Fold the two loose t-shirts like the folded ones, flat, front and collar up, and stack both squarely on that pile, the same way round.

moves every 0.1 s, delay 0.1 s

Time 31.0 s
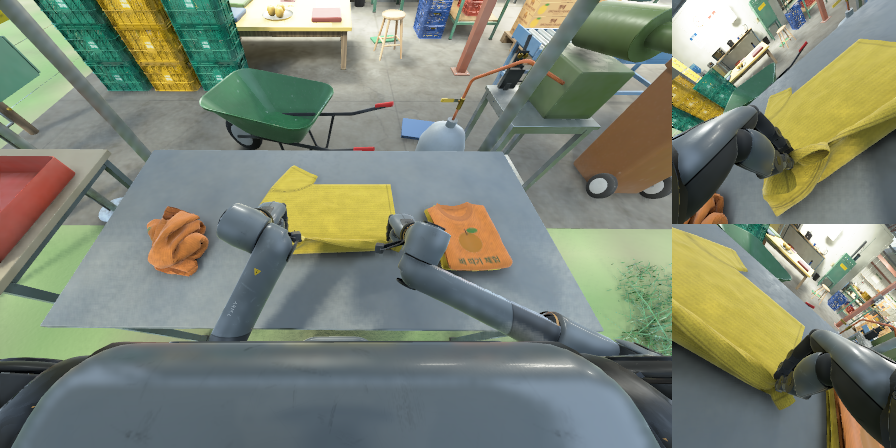C558 R543648327500600500501500600000t515541624i524551625m506551626r487547621e612597243 L465634328499600500499500400000t515462624i524448625m506447625r487452621e435621226 E500558

hold
hold
hold
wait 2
R501500504498500500500 L500501507498500500500e498502513
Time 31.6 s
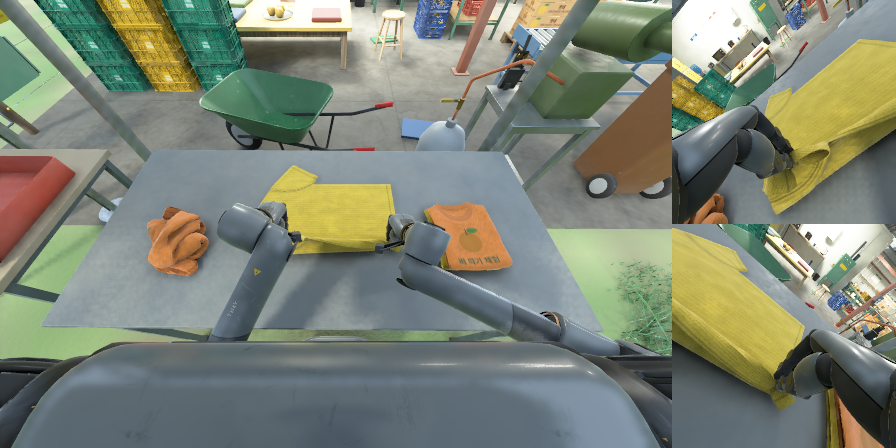C558 R543648327500600500501500600000t515541624i524551625m506551626r487547621e612597243 L465634328499600500499500400000t515462624i524448625m506447625r487452621e435621226 E500558

R501501507496500500500 L500502515495500500500e492502526
R500501509494500500500 L499503520494500500500e489500533
R500502509493500500500 L499505521493500500500e494500533
R501502509493500500500 L500506521493499499500e502500532
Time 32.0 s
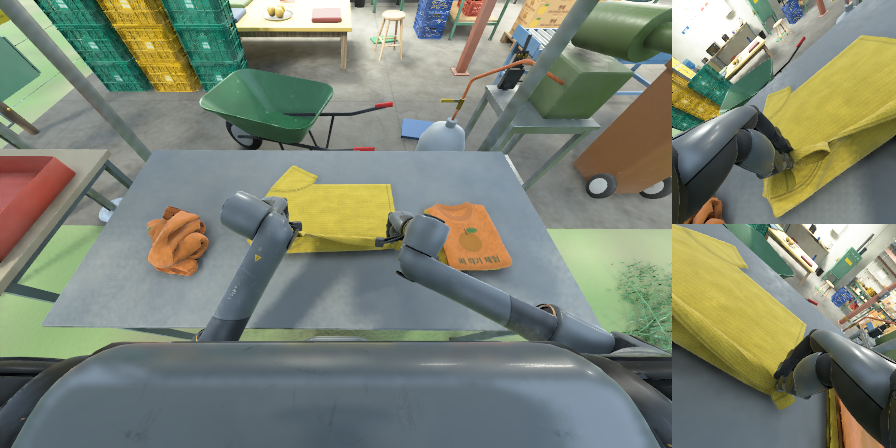C558 R543649330500600493501507600000t515541624i524552625m506551626r487547621e611598248 L465635334499600493499493400000t515462624i524448625m506447625r487452621e432621239 E500558

R501502509492500500500 L500506521493499500500
R501502509492500500500 L500508521492500500500
R501503510492500500500 L500510521492500500500e498495530
R500504510491500500500 L500512520492500500500e491492530
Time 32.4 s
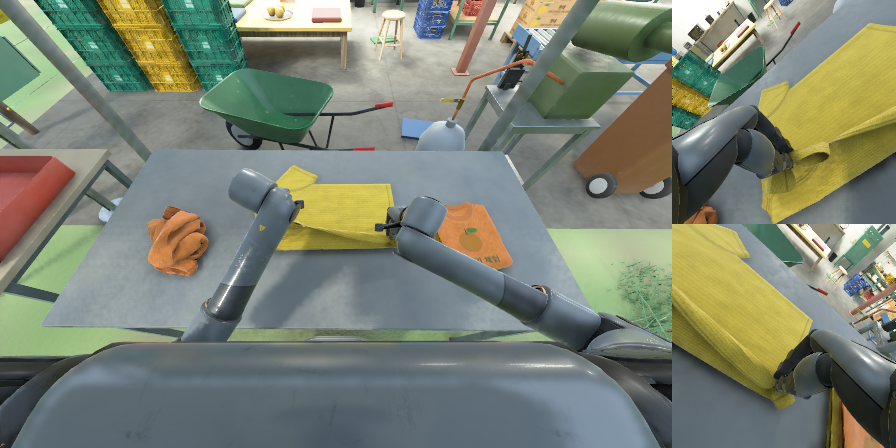C558 R544649333500599483501517599000t515541624i524552625m506552626r487547621e609598254 L465638342500598483500483402000t515462624i524448625m506447625r487452621e434620249 E500558

R499504508491500500500 L499513518492500500500e495492527
R500504507492500500500 L499515517492500500500
R501505507493500500500 L500517515492500500500
R501506507493500500500 L500517513493500500500
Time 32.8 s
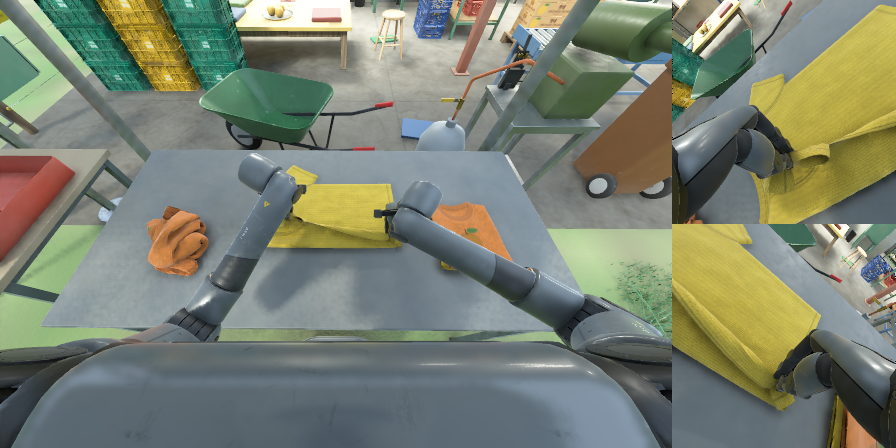C558 R544652336500595469500531595000t515541624i524552625m506552626r487547621e606598262 L465644350500595469500469405000t515462624i524448625m506447625r487452621e434617263 E500558

R500505507493500500500 L499517512494500500500
R499504505494500500500 L499517511494500500500
R500504503495500500500 L500515508495500500500
R500503502 L500508504
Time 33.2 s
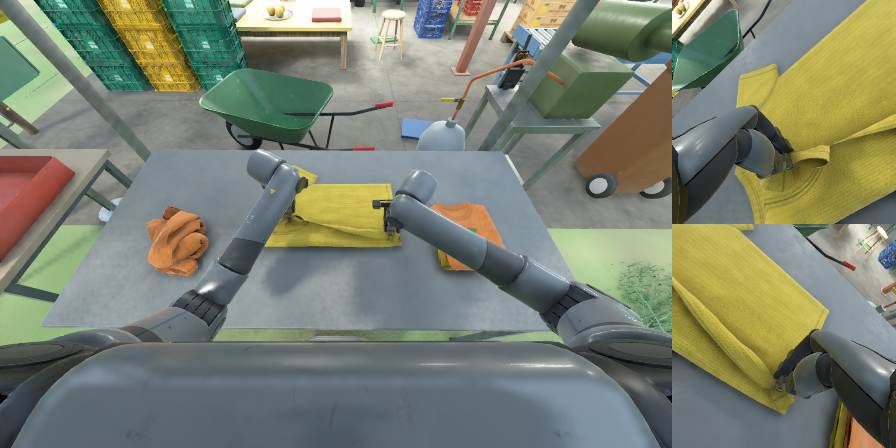C558 R544654338500592460500540592000t515541624i524552625m506552626r487547621e604598266 L465651354500592460500460408000t515462624i524448625m506447625r487452621e435615268 E500558

hold
hold
hold
L500500500
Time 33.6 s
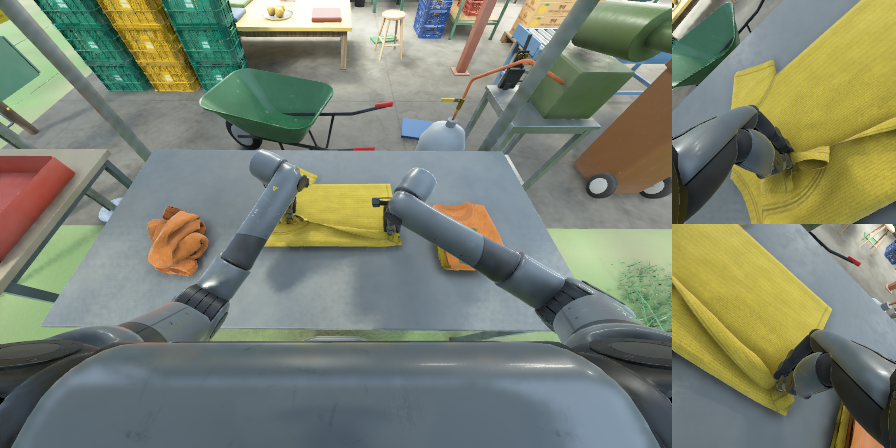C558 R544654339500591458500542591000t515541624i524552625m506552626r487547621e603598267 L465653356500591458500458409000t515462624i524449625m506447625r487452621e435614270 E500558

hold
Rt508541476i498477488m500485491r500501500 Lt508459477i498525487m500513493
R501500498503500500500t506528487i499488494m500493495r499506501 L500501498503500500500t506472487i499514493m500506496r499494501
R501501496506500500500t503502497i501507500m500509499r499511501 L500501496506500500500t503496497i500496499m500493499r499489500
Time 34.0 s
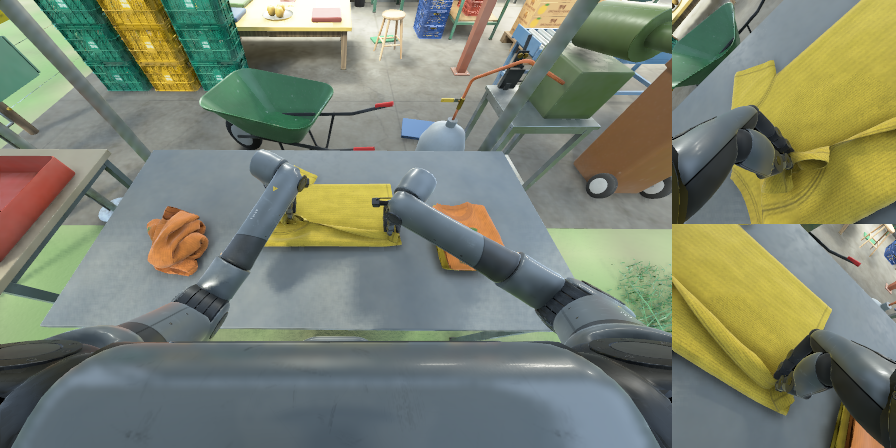C558 R544654339500591458500542591000t515541624i524552625m506552626r487548621e603598267 L465653355500591458500458409000t515462624i524449625m506447625r487452621e435614270 E500558

R500501495508500500500t502485500i502516500m500516500r498523502 L500501495508500500500t502513500i502484500m500485500r498477502
R500500495508500500500t502481499i502517499m500517499r499516500e507498489 L500501496508500500500t502516500i502484499m500485499r499484500
R500501495508500500500t501480500i501513499r499511499 L500502496508500500500t501518501i502483499m500488500r499489500
R499501497508500500500t500491500i500505500m500504499 L500502497508500500500t500508500i501493500m500496500
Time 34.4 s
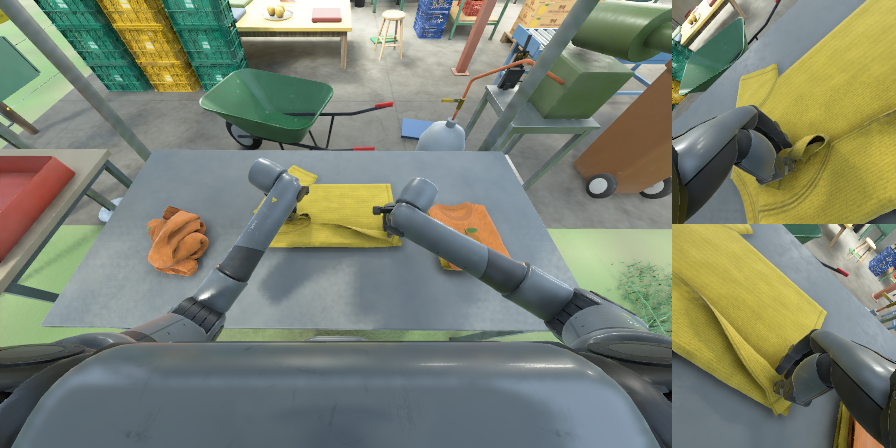C558 R544655338500595468501532595016t517532623i525565625m506566625r486567622e606598263 L465654355500595468500468405017t517469623i525436625m506434625r486434622e434617264 E500558

R500501499509500500500t500498501 L500500499509500500500t500501500i500499500
R500500501511499500500i500499501m500499500 L500499501511500500500
R500500502511500500500i500499500m500499500 L500500502511500500500i500502500m500501500
R500500502511500500500 L501500503511500500500
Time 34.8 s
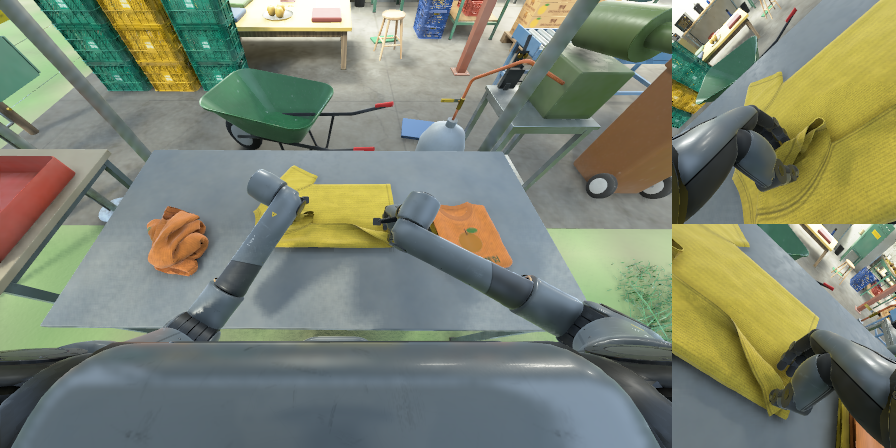C558 R544655338500598482500518598030t517523624i526570625m506570624r485570621e607599257 L465654354500598482500482402029t517476623i526430624m506430625r485431621e432618257 E500558

R500500503511500500500 L501500503511501500500
R500500503510500500500 L500500502511501500500
R499500501506500500500
hold
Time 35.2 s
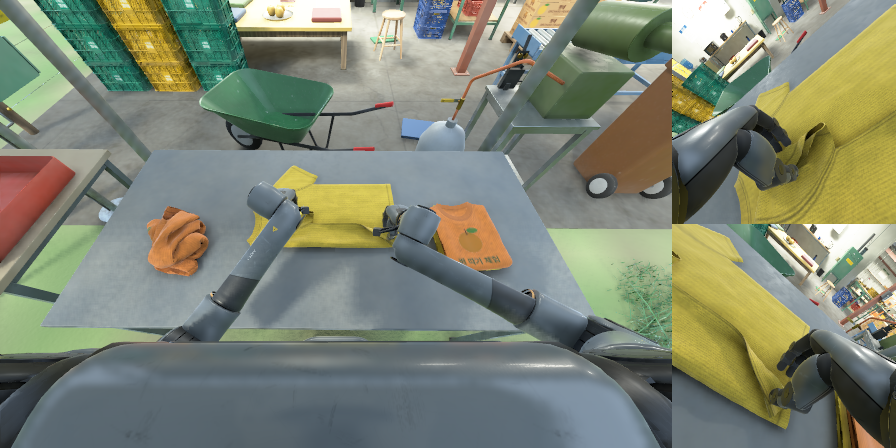C558 R544655339500600498500502600029t517524624i526569624m506569624r485570621e608600252 L465654356499600498499498400028t517476624i526431625m506431625r485431621e430619250 E500558

R500500500501500500500
hold
hold
hold
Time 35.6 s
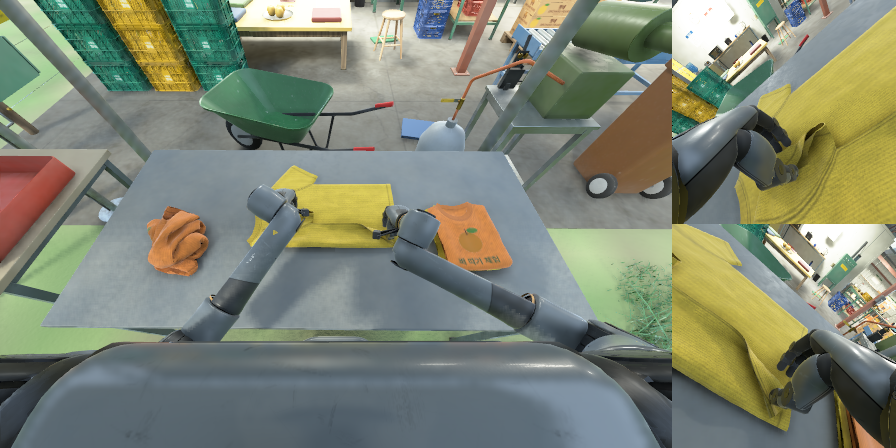C558 R544655339500600500500500600029t517524624i526569624m506569624r485570621e608600251 L465655356499600500499500400028t517476624i526431625m506431625r485431621e430619250 E500558

R500500505 L500500505
R500500511 L500500512
R500499514 L500499516
R500499515 L500499516
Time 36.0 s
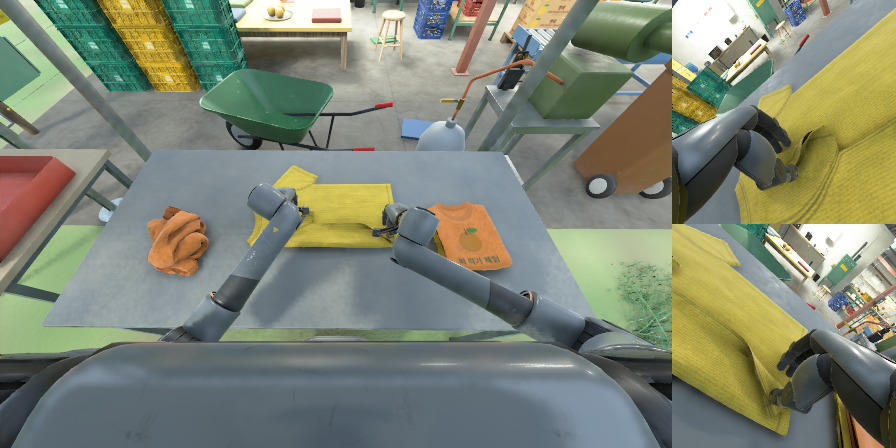C558 R544655342500600500500500600029t517524624i526569624m506569624r485570621e607601253 L465654359499600500499500400028t517476624i526431625m506431625r485431621e431619252 E500558

R500498516 L500498516
R501497516 L500497517
R500496517 L500496518
R500496517e497497514 L500495517
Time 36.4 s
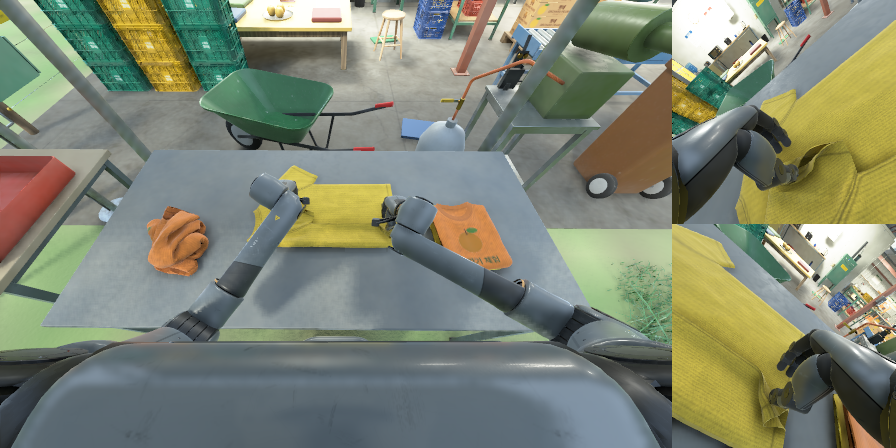C558 R544655349500600500500500600029t517524624i526569624m506569624r485570621e605601257 L465654366499600500499500400028t517476624i526431625m506431625r485431621e432618259 E500558

R500498510 L500497511
hold
hold
hold
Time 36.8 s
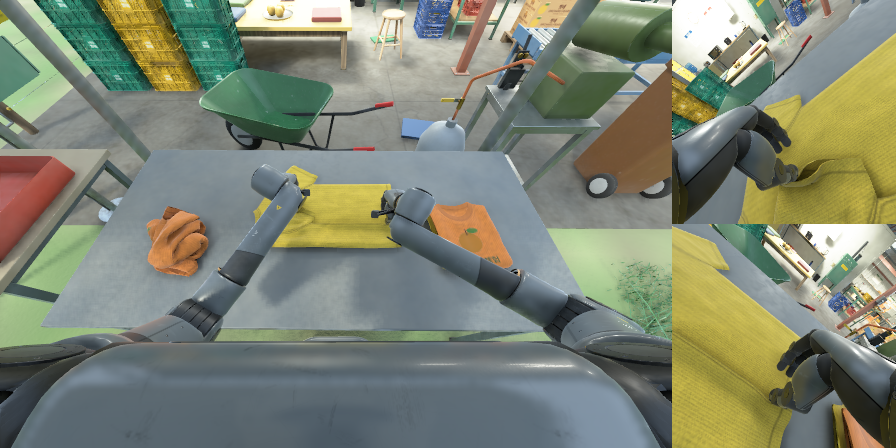C558 R544654353500600500500500600029t517524624i526569624m506569624r485570621e604600261 L465653371499600499499499400028t517476624i526431625m506431625r485431621e433616263 E500558

hold
R500497509t499497499i500503500m500503500r500503500 L500495508t500504500i500496500m500496500r500496500
R500494516 L500491516t500506500i501494500m500494500r499494500
R500493520t500497500m500503500 L500489520
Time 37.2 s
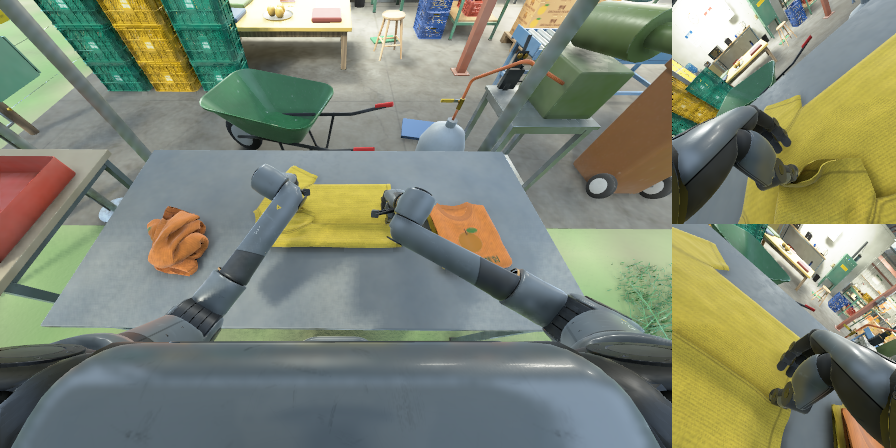C558 R544653355500600500500500600029t517524624i526570624m506570624r485570621e604600262 L465652372499600500499500400029t517476624i526430625m506430625r485430621e433616265 E500558

R500494520 L499490521
R500493519 L500492521
R500493519 L500494521
R499493520 L500495522501499500500
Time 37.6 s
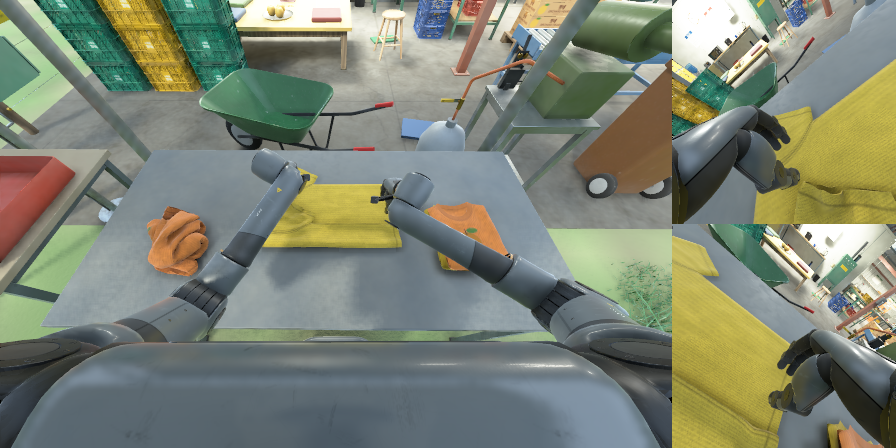C558 R544650363500600500500500600035t517521624i526572625m506572624r485572621e602599268 L465648381499600499499499400040t517481624i526425625m506425625r485425621e435613273 E500558

R499493520 L500496522
R499493520 L500497522
R499494519 L500497522
R499495518 L500497521
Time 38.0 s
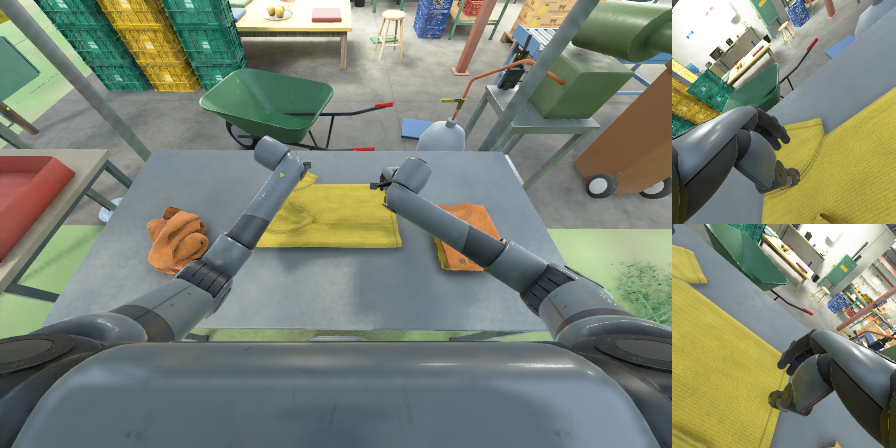C558 R544647372500600500500500600035t517521624i526572625m506572624r485572621e598598274 L465646391499600500500500400040t517481623i526425625m506425625r485425621e437608281 E500558

R499497518 L500498519
R499499517500500500500 L499500518
R499501516 L499501517
R499504515e494496511 L500503516
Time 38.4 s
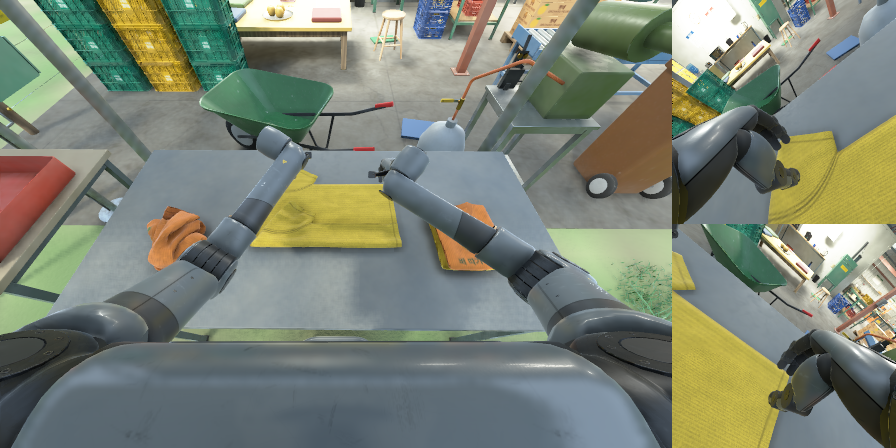C558 R543646380500600500500500600035t517521624i526572625m506573624r485572621e594597280 L465646400499600500500500400040t517481623i526425625m506425625r485425621e440602289 E500558

R499505513 L501506514e501488513
R500506512 L501507513e499487512
R499506510 L499507511e501488510
R499503506 L499504506
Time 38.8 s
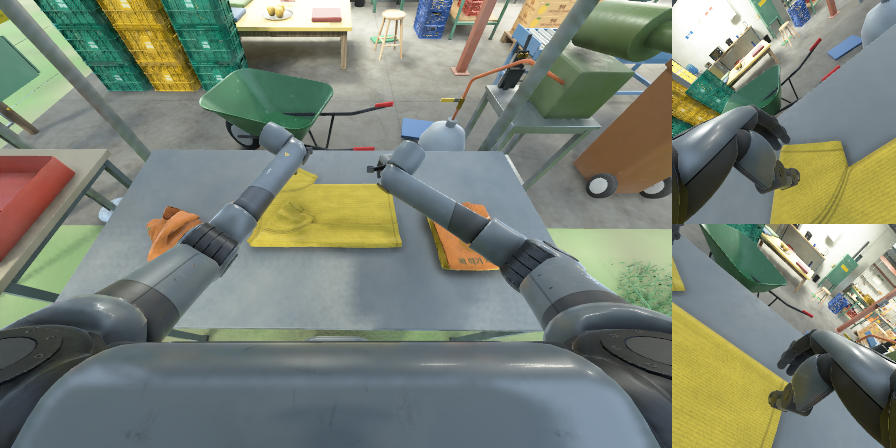C558 R543648386500600500500500600035t517521624i526572625m506573624r485572621e591595285 L465648406499600500500500400040t517481623i526425625m506425625r485425621e441596295 E500558

hold
hold
hold
R501503500 L501501500500502500500
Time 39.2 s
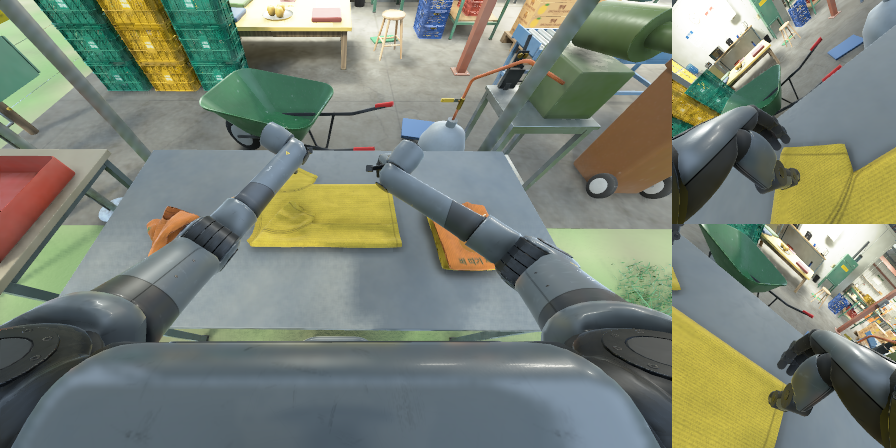C558 R543649388500600500500500600035t517521624i526572625m506573624r485572621e590595286 L465649408499600500500500400040t517481623i526425625m506425625r485425621e442595296 E500558

R502507501 L503502501500505500500
R503509500 L503503501500506500500
R503509500 L503505501500506500500
R502510500 L503507500500507500500
